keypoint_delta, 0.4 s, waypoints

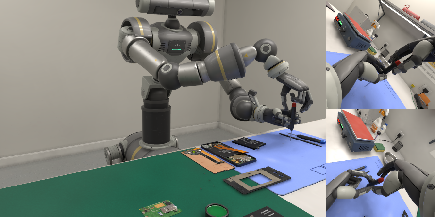R 408 178 773, 3 100 3, 85 -1 -53, 31, tips 13 18 104, 20 61 105, 5 61 105, -8 34 56, -18 33 50. L 410 216 780, -3 0 -100, -100 0 3, 6, tips 12 -29 105, 20 -47 105, 5 -48 105, -8 -36 48, -18 -35 43. Camera 298, 0 23 97, 100 0 0

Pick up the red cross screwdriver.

R500506500504500498497500502t500501500i500499500m500499500r500501500l500501500 L500500500506500500494500500t502481493i498510496m500509496r500500500l500500500
